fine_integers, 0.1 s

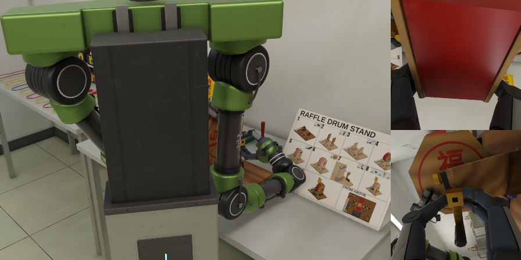R 440 -320 172, 80 60 -6, -14 9 -98, 19, tips 0 -19 145, 12 16 145, -12 17 146. L 541 -230 243, 39 -54 -74, 81 59 0, 79, tips 0 48 145, 12 -48 147, -12 -48 146. Base. Camera -967 10 905, 90 -10 -43, -13 -99 -3
44043,-31965,17167,-14212,8641,-5852,1858,0,-1904,14475,1151,1638,14537,-1152,1690,14584,54142,-23001,24296,11132,21873,-4301,7865,0,4805,14463,1152,-4778,14659,-1151,-4763,14631,0,0,0

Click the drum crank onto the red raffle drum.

44302,-31781,17179,-14203,8655,-5844,389,0,1994,12083,1152,-1910,12437,-1152,-1990,12395,54147,-22958,24340,11134,21873,-4267,6387,0,-329,12800,1151,-457,13675,-1152,-441,13651,3,-7,1
